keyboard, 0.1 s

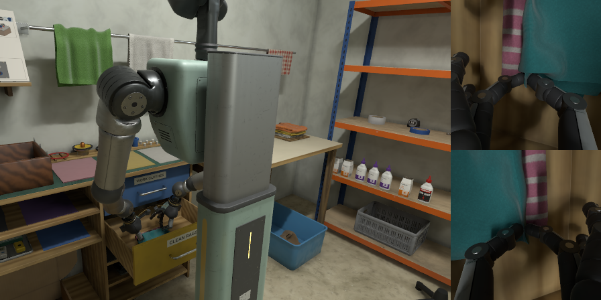R -271 832 1345, -37 93 5, -63 -29 72, 0, tips 0 -12 144, 23 78 145, 0 6 144, -23 78 145. L -367 834 1254, 11 88 47, 64 30 -71, 1, tips 0 11 144, 23 -78 145, 0 -8 145, -23 -78 145. Base. Camera 1286, 2 29 96, 100 -6 0

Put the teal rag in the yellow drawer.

R> i1 j1 x1 L> i1 j1 x1
